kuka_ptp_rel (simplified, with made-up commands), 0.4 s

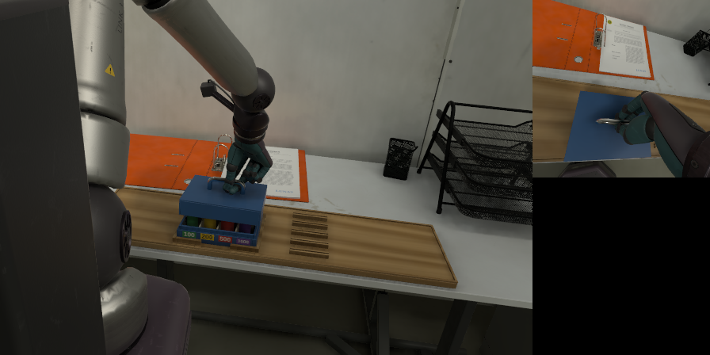R joints -5 39 -37 103 -125 -37 151, 526 -139 117, -17 35 -92, 82 -47 -34, 0, tips 15 45 122, 24 49 125, 5 46 123, -10 43 56, -22 42 51. Torso joints 626. Base. Camera -276 -153 538, 90 -7 -44, -3 -100 8

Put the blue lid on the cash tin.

PTP_REL {A1 1.06, A2 1.21, A3 1.64, A4 0.45, A5 1.84, A6 1.67, A7 -1.87}
